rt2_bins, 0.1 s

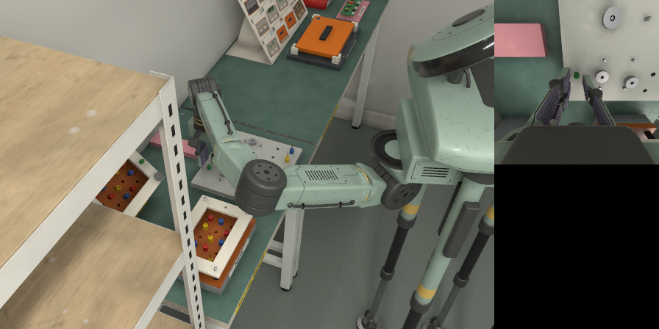R 703 -170 38, 0 0 -100, -95 33 0, 22. Base. Camera 501 899 1094, 6 -71 -71, -100 -8 0

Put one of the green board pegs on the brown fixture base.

0 128 128 124 128 128 128 209 128 128 128
